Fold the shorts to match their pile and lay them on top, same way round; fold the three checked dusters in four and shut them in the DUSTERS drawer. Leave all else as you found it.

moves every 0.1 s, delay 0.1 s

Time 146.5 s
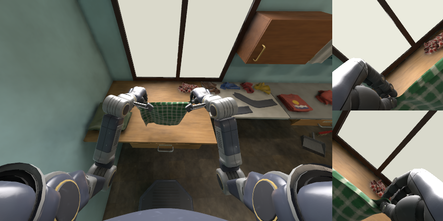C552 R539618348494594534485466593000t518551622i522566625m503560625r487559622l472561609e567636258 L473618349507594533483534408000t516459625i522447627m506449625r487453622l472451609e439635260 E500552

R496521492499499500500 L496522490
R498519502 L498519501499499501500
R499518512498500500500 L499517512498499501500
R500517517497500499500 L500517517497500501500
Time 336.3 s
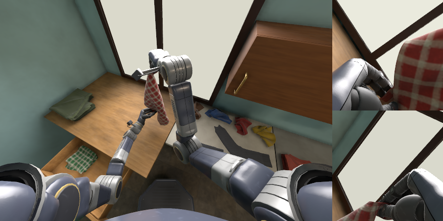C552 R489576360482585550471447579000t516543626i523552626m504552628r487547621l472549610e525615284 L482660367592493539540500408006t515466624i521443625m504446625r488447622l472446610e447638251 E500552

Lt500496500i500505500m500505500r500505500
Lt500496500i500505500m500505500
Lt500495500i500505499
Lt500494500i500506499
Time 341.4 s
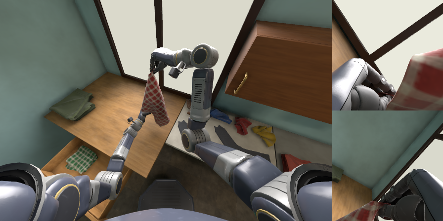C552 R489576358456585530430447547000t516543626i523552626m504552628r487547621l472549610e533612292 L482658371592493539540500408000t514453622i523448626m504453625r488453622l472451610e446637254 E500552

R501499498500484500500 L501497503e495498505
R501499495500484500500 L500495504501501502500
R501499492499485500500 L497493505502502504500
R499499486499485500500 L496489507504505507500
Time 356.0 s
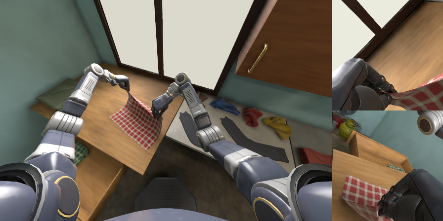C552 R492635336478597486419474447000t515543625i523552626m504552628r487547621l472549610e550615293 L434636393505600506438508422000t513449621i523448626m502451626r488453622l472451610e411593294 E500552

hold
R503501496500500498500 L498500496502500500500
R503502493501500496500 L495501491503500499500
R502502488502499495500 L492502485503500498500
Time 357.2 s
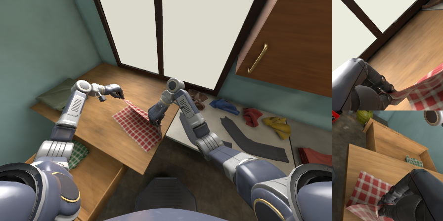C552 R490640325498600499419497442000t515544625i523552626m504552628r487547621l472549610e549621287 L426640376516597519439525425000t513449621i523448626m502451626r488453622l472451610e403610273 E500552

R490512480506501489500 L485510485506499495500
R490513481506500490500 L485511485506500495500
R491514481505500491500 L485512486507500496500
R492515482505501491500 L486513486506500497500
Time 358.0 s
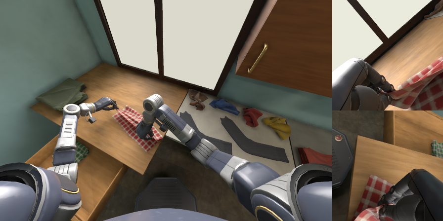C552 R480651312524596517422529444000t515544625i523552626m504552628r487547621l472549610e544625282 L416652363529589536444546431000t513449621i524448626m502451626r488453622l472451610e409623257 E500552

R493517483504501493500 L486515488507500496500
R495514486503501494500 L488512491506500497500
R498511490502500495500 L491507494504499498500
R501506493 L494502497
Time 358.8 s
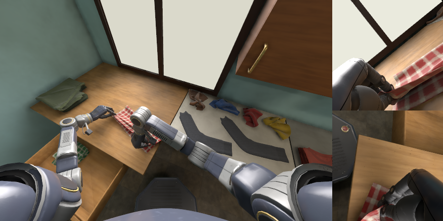C552 R476659306534591525426542447000t515544625i523552626m504552628r487547621l472549610e541625279 L411660357536582544448557436000t513449621i523448626m502451626r488453622l472451610e413627253 E500552

R502503492 L499499501
R500504488 L501500500
R499505486 L502501500
R500505486 L501500500
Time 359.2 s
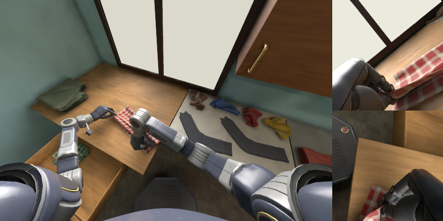C552 R475660303534591525426542447000t515544625i523552626m504552628r487547621l472549610e541626279 L412660357536582544449557436000t513449621i523448626m502451626r488453622l472451610e414627253 E500552

R501504490 L500499501
hold
hold
hold
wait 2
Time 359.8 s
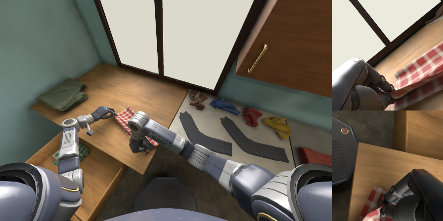C552 R474661301534591525426542447000t515544625i523552626m504552628r487547621l472549610e541627277 L413661357536582544448557436000t513449621i523448626m502451626r488453622l472451610e414627253 E500552

Rt505536481i496479490m501486492r500501500l500501500 Lt506478487i495522490m503511494r500498500l500499500
Rt502517492i497492496m500498496r500509501l499505500 Lt503495496i497506497m502497499r499489502l499493500
Rt500490499i499510500m500511498r499516501l498517501 Lt502517502i499489500m500485500r499482501l499482501
Rt501483500i499516499m499516498r500517500l499519500 Lt500525504i498488499m500481499r500481500l500481500
Rt503476500i499518499m500516499l500514500 Lt500530504i497485498m500482499
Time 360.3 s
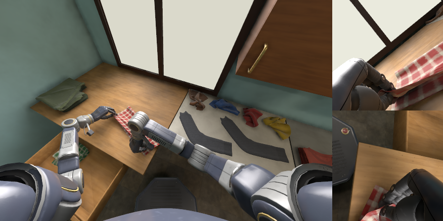C552 R474661301534591525426542447000t513544624i522554626m504556626r487555622l471555610e541627277 L413661357536582544449557436000t516450620i524441627m504447626r487444623l471444610e414627253 E500552

R501499499500501500500t501482500m500511499r501509499l501507499 Lt499519502i498489499m500490499r501492499l501494499
Rt500492500i500504500m500503500r500506500l501505499 Lt500507500i499495499l501496499
Rt499499500 L501500499m500499500
R501500499r500502500 Li500501500m500501500
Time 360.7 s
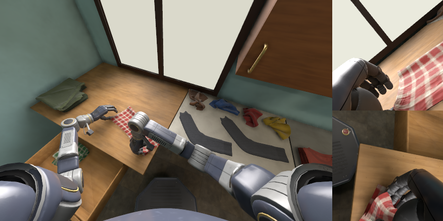C552 R474661300535591524426542447033t515522624i521571625m504571625r487569621l472570609e541627277 L412660358535582545449557436031t515475624i521429625m504429625r488430622l472430609e414627253 E500552

Lt499503501m500501500l500499500
Rt500501500 Lt499504501
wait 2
R498500497 L499500497t499505501
R496499494 L496500494
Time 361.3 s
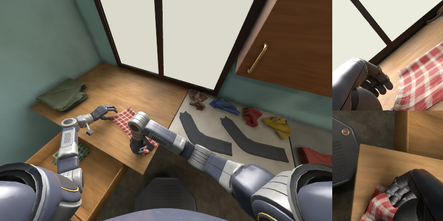C552 R474661300535591524426542448031t515524624i521570625m504570625r487570621l472572609e541627277 L412660357535582545449557436030t515475624i521430625m504430625r488429622l472428609e414627253 E500552

R493498491 L493500491e496499495
R491497489 L491499488t499506501
R490495488 L490496487
R489492488499500502500 L490494487
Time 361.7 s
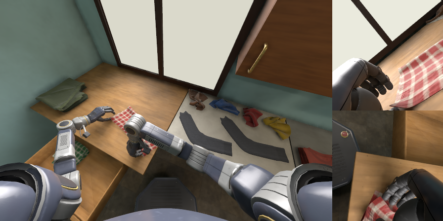C552 R471660296535591524426542447031t515524624i521570625m504570625r487570621l472572609e539626277 L408660353535582545449557436031t515476624i521430625m504430625r488429622l472428609e413627251 E500552

R490489488498500503500 L489490487t500504501
R491487488498501503500 L490487488t501499500
R495485491498505505500 L492484492499498501500t501496499
R499484494497509507500 L495483497497495502500
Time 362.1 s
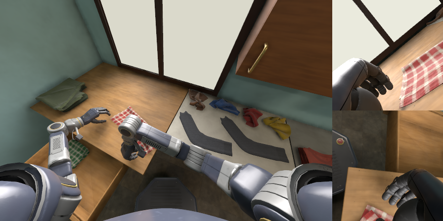C552 R466655291532593521424538448031t515524624i521570625m504570625r487570621l472572609e536625277 L404656348535582545449557435035t514480625i521430625m504430625r488429622l472428609e412627248 E500552

R502484496497511508500 L498482500496493502500
R503483497497512508500 L498482502496493503500
R503482498497513508500 L497482502496493503500
R503482498497513508500 L497482501496493503500e495497496
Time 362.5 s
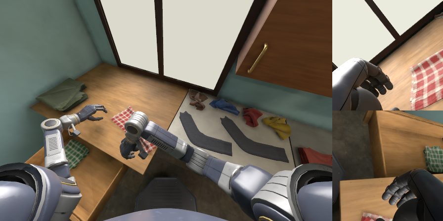C552 R466648289523597511412526461031t515524624i521570625m504570625r487570621l472572609e539628274 L401648349527586543454551427031t515476624i521430625m504430625r488429622l472428609e412628245 E500552

R503483497497513508500 L498481502496493503500e494496496
R503484497497513508500 L498482502496493503500
R503487497497510507500 L498486501497494502500
R503490498498507505500 L499489500498496501500
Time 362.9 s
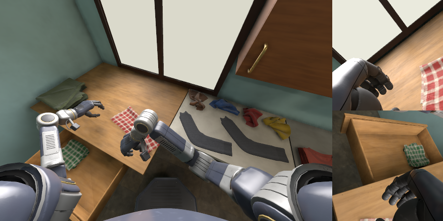C552 R467641288512599503403512478031t515524624i521570625m504570625r487570621l472572609e542630271 L400641350519590540460544420031t515476624i521430625m504430625r488429622l472428609e410626244 E500552

L500494500499498501500
R501498499
hold
L501499499500500500500
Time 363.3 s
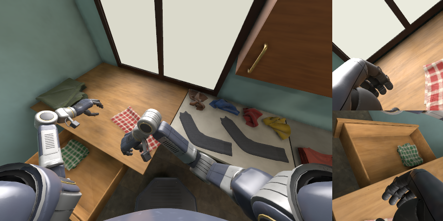C552 R467639288509600501402509482031t515524624i521570625m504570625r487570621l472572609e543631269 L399639350517591539462542418031t515476624i521430625m504430625r488429622l472428609e410626244 E500552

hold
R502499499500501500500
R507497501500503502500
R514494504500506504500
R523490507501509506500
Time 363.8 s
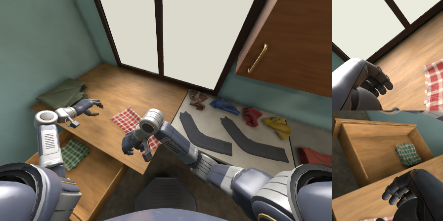C552 R469638289507600501401507486031t515524624i521570625m504570625r487570621l472572609e544632269 L399639350517591539462542418031t515476624i521430625m504430625r488429622l472428609e410626244 E500552

R529487509501512507500
R531486509500513508500
R530486509500514508500
R530487510501514508500
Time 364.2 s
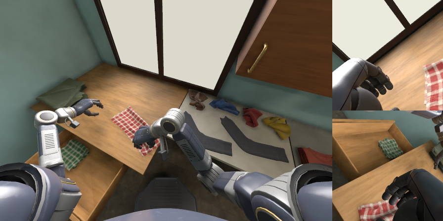C552 R481633293496600501400496504031t515524624i521570625m504570625r487570621l472572609e550635261 L399639350517591539462542418031t515476624i521430625m504430625r488429622l472428609e409626244 E500552

R531487510501513507500
R532488509501513507500
R533491508501514506500
R534495507501515505500
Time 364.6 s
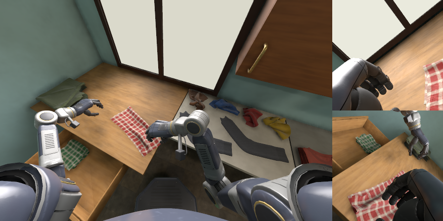C552 R494627298485599505405484525031t515524624i521570625m504570625r487570621l472572609e555638252 L399639350517591539462542418031t515476624i521430625m504430625r488429622l472428609e409626244 E500552

R535498507502515504500
R536500507503515503500
R537500507503515502500
R537500507502515502500
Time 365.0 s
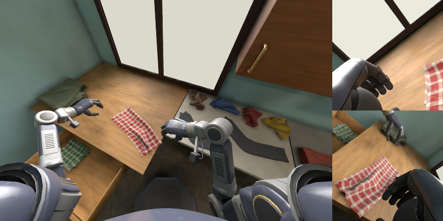C552 R509626302480597512414477546031t515524624i521570625m504570625r487570621l472572609e557639239 L399639350517591539462542418031t515476624i521430625m504430625r488429622l472428609e409626244 E500552

R536500507502515503500
R536500507502515503500
R536500506502515503500
R536500506503515503500
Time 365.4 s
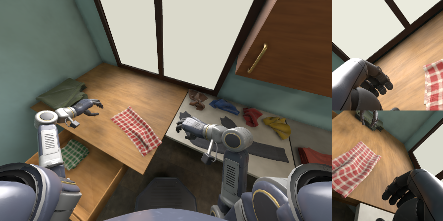C552 R525626306479596520428472564031t515524624i521570625m504570625r487570621l472572609e556638228 L399639350517591539462542418031t515476624i521430625m504430625r488429622l472428609e409626244 E500552

R535500506503515502500
R528500505502512502500
R520500504501508502500
R511500502
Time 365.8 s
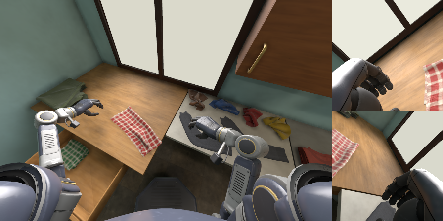C552 R539626309480594527444467576031t515524624i521570625m504570625r487570621l472572609e552637222 L399639350517591539462542418031t515476624i521430625m504430625r488429622l472428609e409626244 E500552

R504500500500501500500
R501500499
hold
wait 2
L506500498499497500500t500508500i500492500m500492500r500492500l500492500
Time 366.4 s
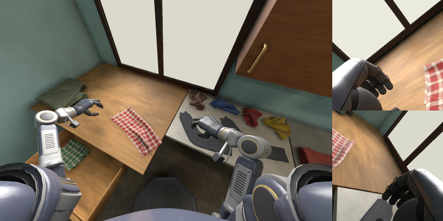C552 R540626310481594527446466577031t515524624i521570625m504570625r487570621l472572609e552637222 L399639350517591539462542418031t515476624i521430625m504430625r488429622l472428609e409626244 E500552

L513500496497493500500
L520499494496489501500i500494500
L524498493495486501500
L526499492495485500500
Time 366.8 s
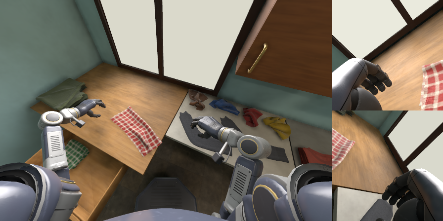C552 R540626310481594527445466577031t515524624i521570625m504570625r487570621l472572609e552637221 L404640349513592537470539413046t515483624i521423625m504423625r488422622l472420609e414629242 E500552

L526499492495485501500
L526499493495485501500e522509496
L526499493495485501500
L525499493495485501500
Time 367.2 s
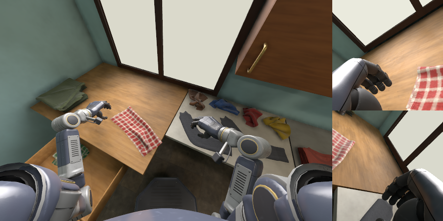C552 R540626310481594527445466577031t515524624i521570625m504570625r487570621l472572609e552637222 L415639346504595531491531405047t515484624i521423625m504422625r488421622l472420609e425634239 E500552

L525499493494485500500
L525500493494485500500
L525500492495484501500
L525504492495484500500
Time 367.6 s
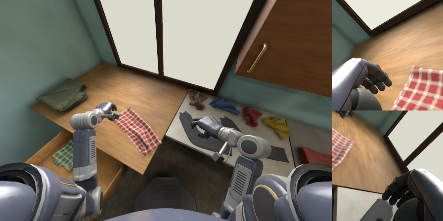C552 R540626310481594527445466577031t515524624i521570625m504570625r487570621l472572609e552637222 L426639343498597523514523404047t515484624i521423625m504422625r488421622l472420609e433637240 E500552

L524510493496485499500
L524513493496485498500
L525514493495485497500
L524513493495485498500
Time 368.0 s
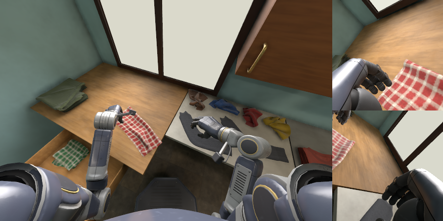C552 R540626310481594527446466577031t515524624i521570625m504570625r487570621l472572609e552637222 L437643339494599516537517409047t515484624i521423625m504422625r488421622l472420609e438638241 E500552

L524513493495485498500
L525513493496484497500
L524513493496485497500
L519511494496488498500e494496520
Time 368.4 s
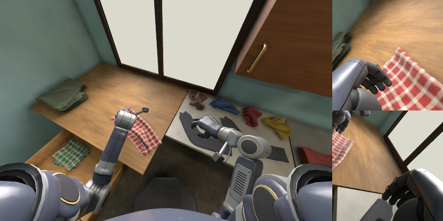C552 R540626310481594527446466577031t515524624i521570625m504570625r487570621l472572609e552637222 L448650336495600507558509419047t515484624i521423625m504422625r488421622l472420609e436637247 E500552

L513507495497492499500e495496516
L507503497499496499500
hold
hold
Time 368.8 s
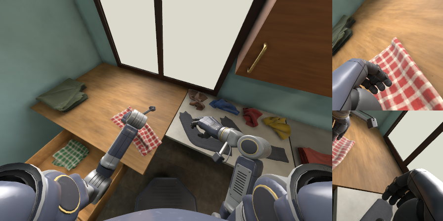C552 R540626310481594527446466577031t515524624i521570625m504570625r487570621l472572609e552637221 L454653334497600503568504427047t515484624i521423625m504422625r488421622l472420609e435636253 E500552

hold
hold
L500500500
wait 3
L499503499
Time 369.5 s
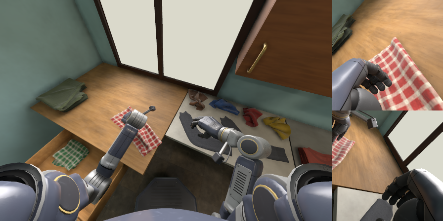C552 R540626310481594527446466577031t515524624i521570625m504570625r487570621l472572609e552637222 L454653335497600503568504427047t515484624i521423625m504422625r488421622l472420609e435636253 E500552

L499508499
L500513499
L501515499
L500514499
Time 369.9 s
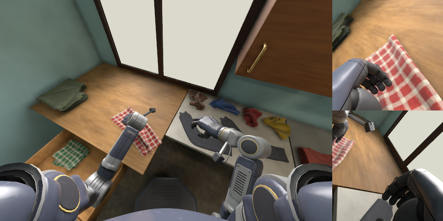C552 R540626310481594527446466577031t515524624i521570625m504570625r487570621l472572609e552637222 L454658335497600503568504427047t515484624i521423625m504422625r488421622l472420609e436636251 E500552

L499512499
L500509499
L500506499500500500500
L500505499
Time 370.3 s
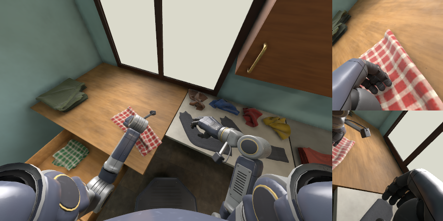C552 R540626310481594527446466577031t515524624i521570625m504570625r487570621l472572609e552637222 L454663335497600503568504427047t515484624i521423625m504422625r488421622l472420609e438637248 E500552

L500504499
hold
hold
Lt500495500i500505500m500505500r500505500l500506500
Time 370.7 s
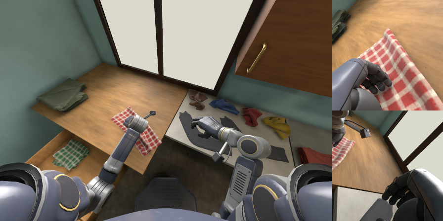C552 R540626310481594527446466577031t515524624i521570625m504570625r487570621l472572609e552637222 L454663335498600503568504427047t515484624i521423625m504422625r488421622l472420609e438637248 E500552

L500504499501500501500
L500504499501500502500i500505500m500505500r500505500l500506500
L499504499501500502500i500505500m500505500r500505500l500506500
L499504500502500502500i500505500m500505500r500505500l500505500
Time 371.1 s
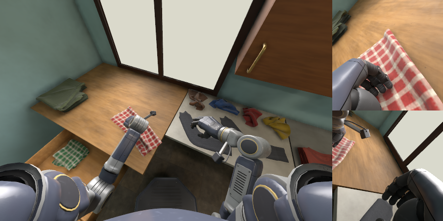C552 R540626310480594527446466577031t515524624i521570625m504570625r487570621l472572609e551637222 L454663335497600503568505427040t515483624i521428625m504427625r488427622l472426609e438637248 E500552

Lt500500501i500505500m500505500r500505500l500505500
L499504499501500502500i500505500m500505500r500505500l500505500
L499504499501500502500i500505500m500505500r500505500l500505500
L500505499502500502500i500505500m500505500r500505500l501505500
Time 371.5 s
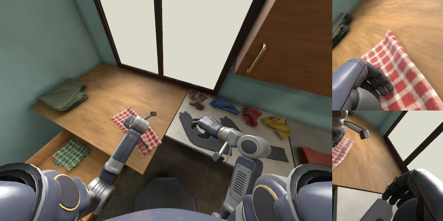C552 R540626310480594527446466577031t515524624i521570625m504570625r487570621l472572609e551637222 L454663335495600505568507427034t515483625i521434625m504434625r488433622l472433609e438638247 E500552

Li500505500m500505500r500505500l501505500
Lt501500500i500505500m500505500r500505500l500505500
L499506499501499502500i500505500m500505500r500505500l500505500
Li500505500m500505500r500505500l500505500
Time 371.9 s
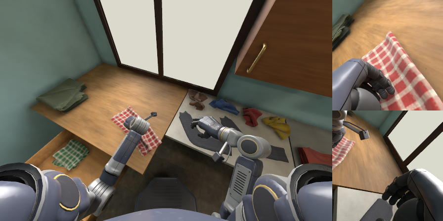C552 R540626310480594528446466577031t515524624i521570625m504570625r487570621l472572609e551637222 L454663335494600507568509427028t514483624i521440625m504440625r488439622l472439609e439638246 E500552

L500506499502500502500i500505500m500505500r500505500l500505500
Li500505500m500505500r500505500l500505500
L499506499501500502500i500506500m500505500r500505500l500505500
Li500506500m500505500r500505500l500505500
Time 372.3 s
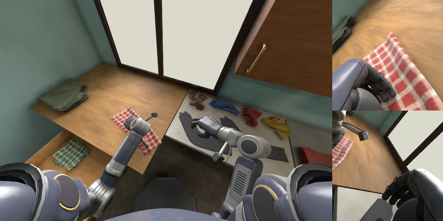C552 R540626310480594528446466577031t515524624i521570625m504570625r487570621l472572609e551637222 L454662335492599508568511428022t514483624i521446626m504446625r488445622l472445609e440638245 E500552

Li500506499m500505500r500505500l500505500
Li500505498m500505500r500506500
Lt501484499i500506498m500503499
Lt502469493i499512495m501505496
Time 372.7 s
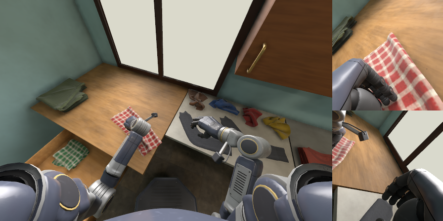C552 R540626310480594528446466577031t515524624i521570625m504570625r487570621l472572609e551637222 L454662335492599508568512428015t515483624i521453624m504452626r488452622l472451609e440638245 E500552

Lt504457485i498517491m501508494
Lt504465485i497516491m501510495
Li497515491
L500501499
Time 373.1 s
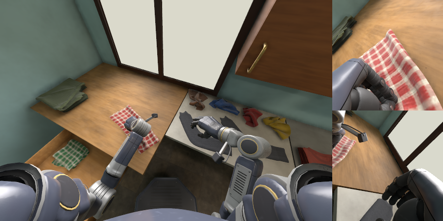C552 R540626310481594527446466577031t515524624i521570625m504570625r487570621l472572609e552637222 L454664335491599509568512428000t513462621i521457623m504456623r488453622l472451609e440638244 E500552

Lt506473487
hold
L500501499
L500498499
L500494499
L500488499
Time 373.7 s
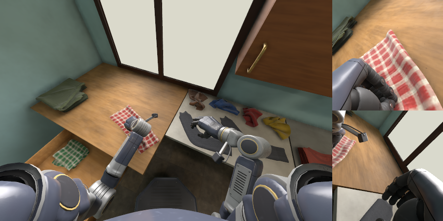C552 R540626310481594527446466577031t515524624i521570625m504570625r487570621l472572609e552637222 L454663335491599509568512428000t514460621i521455624m504456623r488453622l472451609e440638244 E500552

L500484499
L500483499
L500484499i497518490
L500484499i498514492m501503497r500496500l500496500e492497512
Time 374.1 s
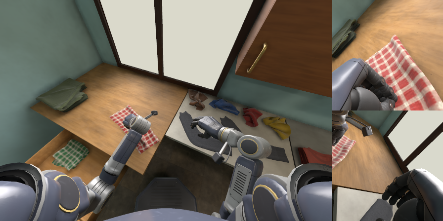C552 R540626310481594527446466577031t515524624i521570625m504570625r487570621l472572609e552637222 L454656335491599509568513428000t514460621i521455624m504456623r488453622l472451609e438637247 E500552

L500484500e491496513
L500487499t505478490i498513493m500503497e494497510
L500490499t503486494i499509495m499502498
Lt502495498i500504498m498500500
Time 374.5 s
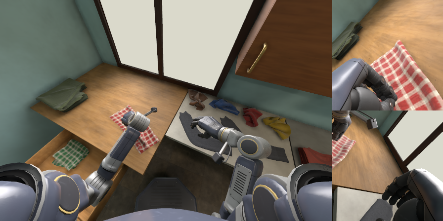C552 R540626310481594527446466577031t515524624i521570625m504570625r487570621l472572609e552637222 L454650334491599509568513428000t514459621i521453624m505454623r488450622l472447609e436636252 E500552

Lt501504500i500499500m499497501
Lt500509502i499496502m499496502
Lm500497501
Lm500498501r500499500
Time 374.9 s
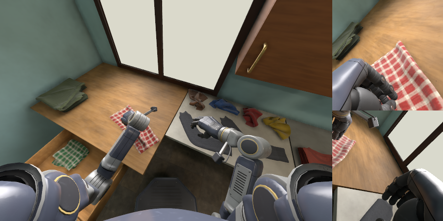C552 R540626310481594527446466577031t515524624i521570625m504570625r487570621l472572609e552637222 L454650335491599509568513428000t514465622i522450625m503451625r488449622l472447609e435636253 E500552

L500500500t500509502i500491502m500490502r499490501l498491502
L499502500500500499500t500520502i501474502m500473502r499475502l498476503
L498503501499500499500t500527501i500465500m500463500r500465500l500467500
L498504501498500499500t500522500i499469498m501472499r501474499
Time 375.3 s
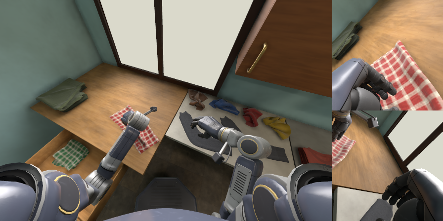C552 R540626310481594527446466577031t515524624i521570625m504570625r487570621l472572609e552637222 L454650335492599508568512428030t514479624i523435628m503433627r487433624l469431613e435636253 E500552

L499504502498500498500m501484498l501485497
L499504502t500504500r500493499l502492498
L498504502499500499500
L498504501499500498500
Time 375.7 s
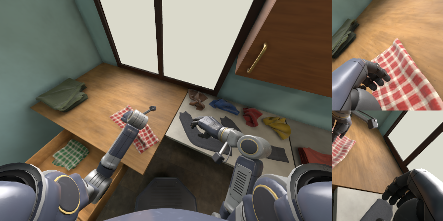C552 R540626310481594527446466577031t515524624i521570625m504570625r487570621l472572609e552637222 L453652336494600506568508427070t514496624i521411626m504411625r488412622l472410609e435636254 E500552

L498504501499500498500
L498504501498500499500
L498504502498500499500
L498504502499500498500
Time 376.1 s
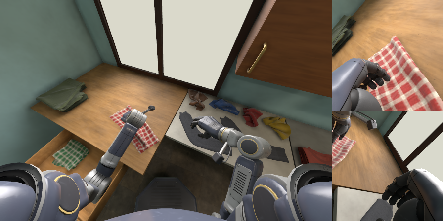C552 R540626310481594527446466577031t515524624i521570625m504570625r487570621l472572609e552637222 L452654337496600503568505427070t514496624i521411626m504411625r488410622l473410609e434636254 E500552

L498504502499500498500
L499505501
L499503501499500499500
L499502500
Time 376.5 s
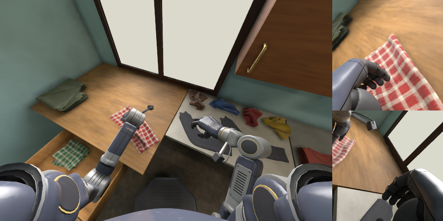C552 R540626310481594527446466577031t515524624i521570625m504570625r487570621l472572609e552637222 L452657338499600501568502427070t514496624i521410626m504411625r488410622l473410609e434635254 E500552

hold
hold
hold
L500502500
L500506500
